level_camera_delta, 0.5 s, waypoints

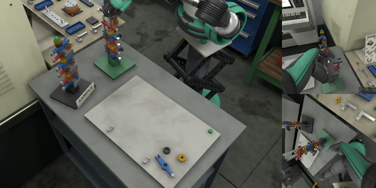R -140 833 1262, 51 17 -84, -42 90 -8, 96, tips 15 -12 123, 21 106 124, 4 106 125, -13 107 122, -28 104 102. L -142 738 1099, -39 86 34, 65 -1 76, 44, tips 15 -6 124, 14 -85 125, 6 -45 63, -10 -43 56, -22 -42 50. Base. Camera 1079, -1 77 63, 100 1 0

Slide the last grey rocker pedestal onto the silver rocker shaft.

R500499500t500500500r500500500l500500500 L501513497500500500485t501477498i503522498m500500500r500500500l501501501 B500500500
